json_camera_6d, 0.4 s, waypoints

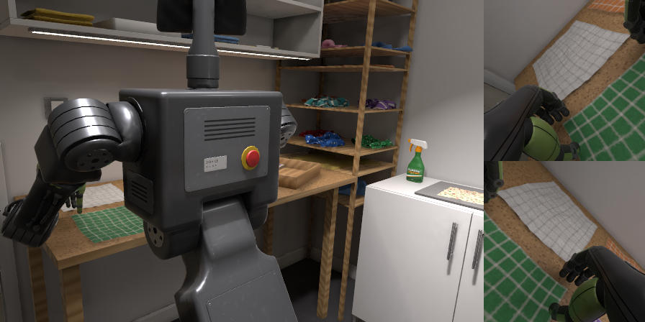R -379 125 1276, -3 97 22, -78 -16 61, 41, tips 15 19 124, 21 75 125, 4 76 126, -12 76 122, -27 78 109. L -533 148 1142, -3 97 22, 51 21 -84, 42, tips 15 -19 125, 21 -75 125, 4 -75 125, -12 -76 122, -27 -78 109. Base. Camera 453, 3 -98 -22
{"right": {"position": [-0.379, 0.125, 1.276], "rotation": [-0.629, 0.156, -0.761, -0.777, -0.161, 0.609], "gripper": 0.041, "thumb": [0.015, 0.019, 0.124], "index": [0.021, 0.075, 0.125], "middle": [0.004, 0.076, 0.126], "ring": [-0.012, 0.076, 0.122], "little": [-0.027, 0.078, 0.109]}, "left": {"position": [-0.533, 0.148, 1.142], "rotation": [0.861, -0.087, 0.501, 0.508, 0.207, -0.836], "gripper": 0.042, "thumb": [0.015, -0.019, 0.125], "index": [0.021, -0.075, 0.125], "middle": [0.004, -0.075, 0.125], "ring": [-0.012, -0.076, 0.122], "little": [-0.027, -0.078, 0.109]}, "base": [0.000, 0.000, 0.000]}

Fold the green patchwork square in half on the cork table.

{"right": {"position": [-0.380, 0.150, 1.282], "rotation": [-0.624, 0.155, -0.766, -0.781, -0.160, 0.604], "gripper": 0.042, "thumb": [0.015, 0.019, 0.124], "index": [0.021, 0.075, 0.125], "middle": [0.004, 0.075, 0.126], "ring": [-0.012, 0.077, 0.122], "little": [-0.027, 0.078, 0.109]}, "left": {"position": [-0.533, 0.173, 1.150], "rotation": [0.861, -0.087, 0.501, 0.507, 0.209, -0.836], "gripper": 0.042, "thumb": [0.015, -0.018, 0.125], "index": [0.021, -0.075, 0.126], "middle": [0.004, -0.075, 0.126], "ring": [-0.012, -0.076, 0.122], "little": [-0.027, -0.078, 0.109]}, "base": [0.000, 0.000, 0.000]}
